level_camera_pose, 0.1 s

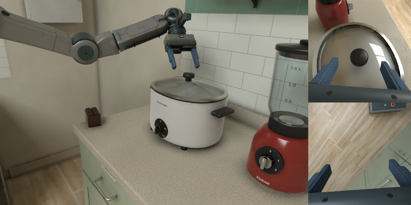R -312 49 36, 0 100 0, 13 0 99, 110. L 119 166 817, 20 72 -66, -95 0 -30, 80. Camera 1326, 1 36 93, 100 -3 0
R422512259500600500513500599110 L530542454520572434405500470080

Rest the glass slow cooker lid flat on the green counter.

L532548448520572434405500470066
